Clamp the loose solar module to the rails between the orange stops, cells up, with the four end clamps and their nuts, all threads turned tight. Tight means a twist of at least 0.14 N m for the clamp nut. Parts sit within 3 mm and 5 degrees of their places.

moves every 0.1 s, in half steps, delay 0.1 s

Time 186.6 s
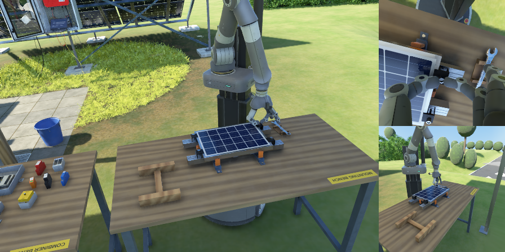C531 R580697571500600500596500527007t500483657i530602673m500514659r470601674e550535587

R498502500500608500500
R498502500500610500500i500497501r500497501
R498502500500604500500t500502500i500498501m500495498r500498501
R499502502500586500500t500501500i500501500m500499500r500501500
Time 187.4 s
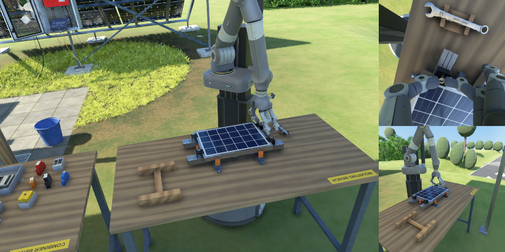C531 R580697571500600500550500413009t500483657i530599675m500515660r470598675e560533593

Rt500495501i500513492m500506500r500514492
Ri500515490m500504500r500520487
Ri500516489r500519486
R500500500500494498500i500515489r500513489
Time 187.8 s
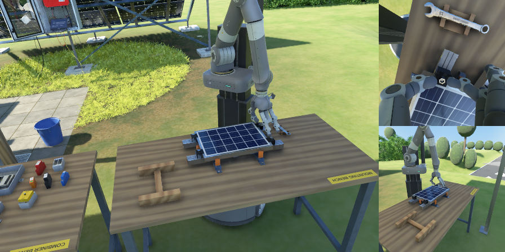C531 R580697571499600500550500413021t500477657i530608669m500521660r470610669e560533593

R500500498500480498500r500509493
R498500499500458500500i500507494
R500500500500426500500i500503497r500503498
R500500500500402500500i500502498
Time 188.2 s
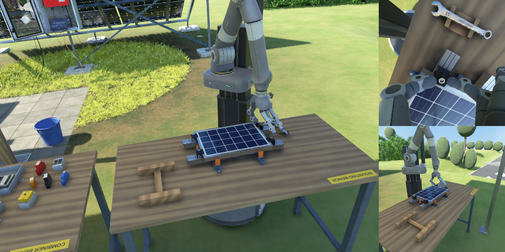C531 R580697571500600500564500423022t500476658i530622659m500522660r470624657e558533592

R498500500500394500500
R500500500500392500500
R500500500500392500500
R500500500500392500500
